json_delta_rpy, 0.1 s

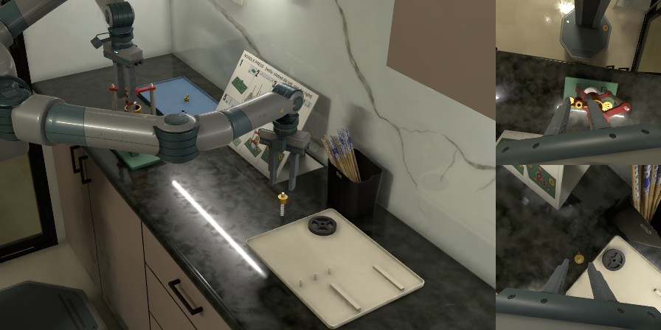R 696 -520 115, 0 1 -100, 50 -87 -1, 47. L 460 -10 229, 0 0 -100, -30 96 0, 38. Base. Camera -242 -1807 1140, 46 72 -52, 85 -53 1

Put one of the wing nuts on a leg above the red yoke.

{"left": {"position": {"x": 0.3, "y": 1.4, "z": 1.0}, "rotation": {"roll": 0.3, "pitch": 0.3, "yaw": -4.3}, "grip": 0.00}}
